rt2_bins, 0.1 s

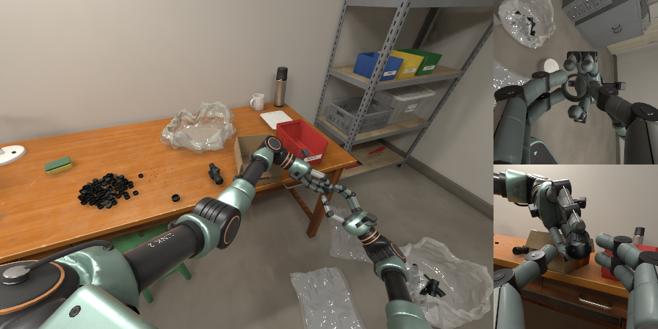R 663 -36 856, 42 84 36, 84 -50 19, 44, tips 0 -31 146, 12 30 147, -12 30 147. L 675 -11 872, 7 -88 -46, -41 -45 80, 21, tips 0 21 144, 12 -17 146, -12 -18 146. Head 25 40. Camera 132 36 1373, 69 32 -65, 42 -91 0

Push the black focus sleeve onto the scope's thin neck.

0 129 130 128 128 128 128 167 128 128 128 128 128 128 128 128 128 128 128 128 128 128 128 242 128 128 128 128 128 128 128 128 128 128 128
